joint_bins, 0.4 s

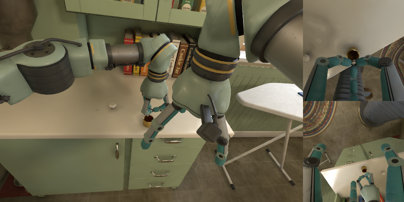R joints 115 24 -92 82 -113 126 105, 523 -119 229, 0 0 -100, 0 100 0, 142, tips 0 -82 147, 71 41 147, -71 41 147. L joints 97 -2 -99 27 -115 111 -56, 667 61 72, 1 0 -100, 65 -76 1, 13, tips 0 15 132, 12 -7 132, -12 -6 133. Torso joints 314. Camera 303 -169 478, 65 42 -64, 62 -77 13

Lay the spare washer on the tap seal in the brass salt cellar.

128 128 128 128 128 128 128 255 128 128 128 128 128 128 128 128 128 120 137 132 145 127 114 144 17 128 128 128 130 127 129 126 127 128 128
